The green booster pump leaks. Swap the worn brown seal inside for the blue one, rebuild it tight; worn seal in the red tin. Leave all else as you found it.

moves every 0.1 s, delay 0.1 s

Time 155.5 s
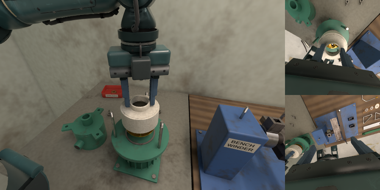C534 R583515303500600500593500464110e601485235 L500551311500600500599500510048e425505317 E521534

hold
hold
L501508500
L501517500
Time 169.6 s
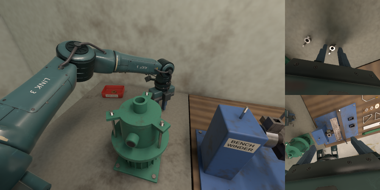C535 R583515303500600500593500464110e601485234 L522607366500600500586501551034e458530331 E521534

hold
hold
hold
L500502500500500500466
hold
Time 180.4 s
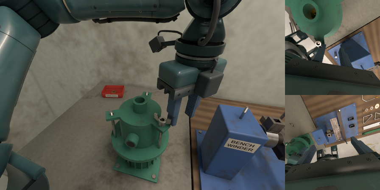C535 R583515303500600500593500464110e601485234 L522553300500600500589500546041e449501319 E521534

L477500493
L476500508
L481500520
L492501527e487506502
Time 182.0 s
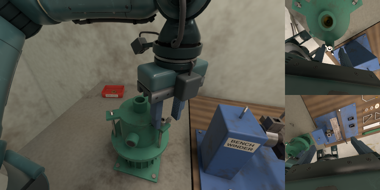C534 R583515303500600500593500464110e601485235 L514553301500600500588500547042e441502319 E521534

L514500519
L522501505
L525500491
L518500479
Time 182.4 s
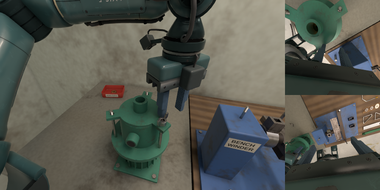C534 R583515303500600500593500464110e601485235 L519554306499600500588501547042e444504321 E521534

L507500473
L493501476
L482500486e484495497
L476500500
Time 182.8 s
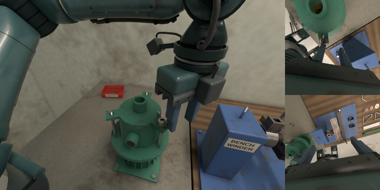C534 R583515303500600500593500464110e600485235 L520554297500600501589500547041e449501319 E521534

L476500513
L486500524
L497500529
L511501521
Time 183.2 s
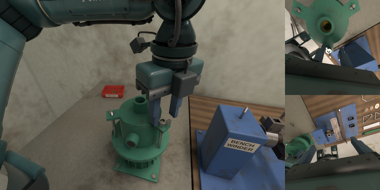C534 R583515303500600500593500464110e601485235 L513554303500600500588500547042e440503320 E521534

L521500510
L525500495
L522501482e522491495
L510501474
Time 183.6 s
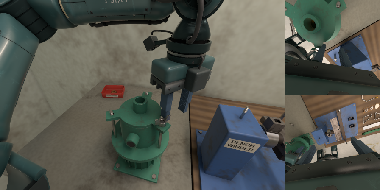C535 R583515303500600500593500464110e601485234 L521554305499600500588501547042e446504321 E521534

L497500473
L484500483
L477500496
L477500510
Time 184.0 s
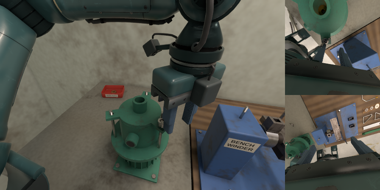C534 R583515303500600500593500464110e601485235 L518554297500600500588500547041e447501319 E521534

L481500519500500500493
L489501510
L495501496
L499500491
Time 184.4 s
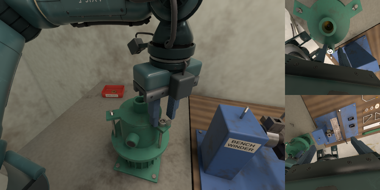C535 R583515302500600500593500464110e601485234 L512554301500600500588500547034e439504320 E521534

hold
hold
L501501500500500500466
hold
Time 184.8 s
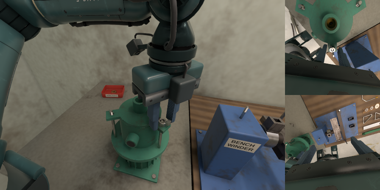C535 R583515303500600500593500464110e601485235 L512554299500600500588500547034e439503320 E521534

L500500500
hold
hold
hold
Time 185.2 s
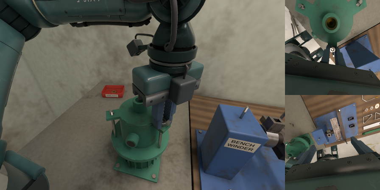C534 R583515303500600500593500464110e601485235 L512554299500600500589500547016e440503320 E521534

L500500501500503500500
L501500501500519500500e501503502
L501500501500536500500
L501500501500545500500
L501500501500547500500e505513508
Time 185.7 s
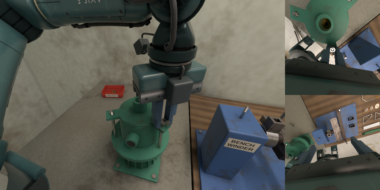C534 R583515303500600500593500464110e601485235 L512554299500600500597500522016e440505321 E521534

L501499501501546500500
L501499501501544500500
L501499501501528500500
L501499501500512500500
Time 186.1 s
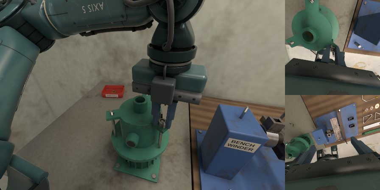C534 R583515303500600500593500464110e601485235 L512554299500600500591500458016e442511325 E521534

hold
hold
L501499501501505500500
L501499501501509500500
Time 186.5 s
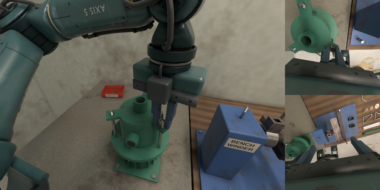C534 R583515303500600500593500464110e601485235 L512554299500600500586500449016e442512325 E521534

L501499501500507500500
hold
hold
L501499501501501499520
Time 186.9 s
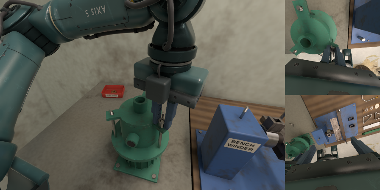C534 R583515303500600500593500464110e601485235 L512554299500600500582500443016e443513326 E521534

hold
L500500500500501500500
hold
L500498500
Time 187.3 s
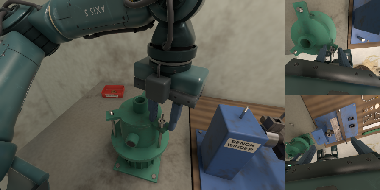C534 R583515303500600500593500464110e601485235 L512554299500600500581500442036e443513325 E521534

L500487500
L500475501e500487494
L499471509500495500500e497486493
L497473520500490500500e492487492
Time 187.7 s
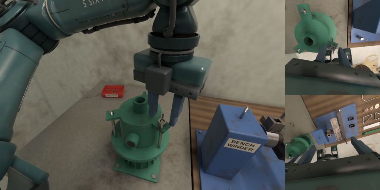C534 R583515303500600500593500464110e601485235 L512549299500600500581500442036e443510324 E521534

L495484535500486500500e487493494
L494496547500484500500e484494494
L493506553500483500500e485500498
L493511553500483500500e490507502
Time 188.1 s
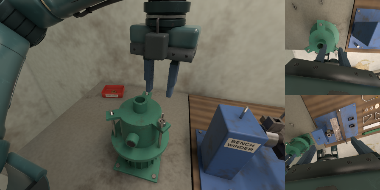C534 R583515303500600500593500464110e601485235 L510542313500600500591500458036e438506322 E521534

L494518552500483500500
L494524551501483500500
L494529546501483500500
L494535542501483500500
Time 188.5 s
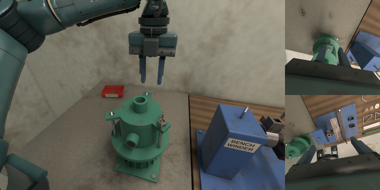C535 R583515303500600500593500464110e601485235 L508549335500600500598500482036e435511323 E521534

L496540536500483499500
L497544531500483499500e499517507
L497548525501483500500
L498551519501483500500
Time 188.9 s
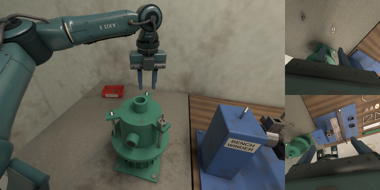C535 R583515303500600500593500464110e601485234 L505566351500600499600500508036e434519327 E521534

L499552513500483500500
L499552510500483500500
L499546506500485500500
L500536502500489499500
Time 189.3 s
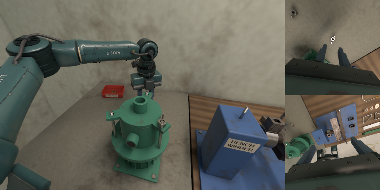C534 R583515303500600500593500464110e601485235 L505588357500600500595501533036e435529330 E521534

L500520501501494499500
L500507500
hold
L500499500500500500500
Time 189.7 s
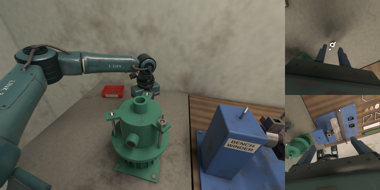C534 R583515303500600500593500464110e601485235 L505598358500600500590500543036e435533331 E521534

L500503500
L501518500500498500500e503504501
L501533500500496500500
L500528500
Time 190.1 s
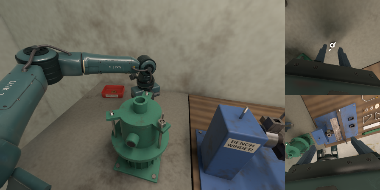C534 R583515303500600500593500464110e601485235 L505601358500600500590500544036e435534331 E521534

L500514500500498500500
hold
hold
L500503499500500500464
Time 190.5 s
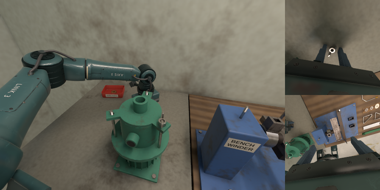C534 R583515303500600500593500464110e601485235 L505608358500600500588500547036e436536331 E521534

hold
hold
hold
hold
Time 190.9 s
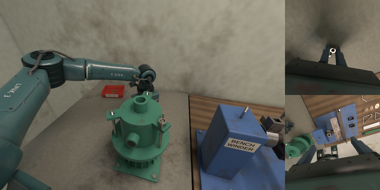C534 R583515303500600500593500464110e601485235 L504608358499600500588500547016e436536331 E521534

hold
L500500500
L500490500
L500476500
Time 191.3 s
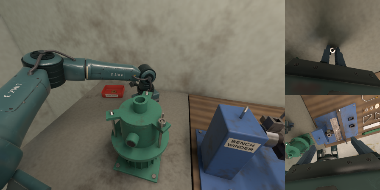C534 R583515303500600500593500464110e601485235 L505608358500600500588500547016e436536331 E521534

L500461498
L500451497
L500449494
L500448491e499475494
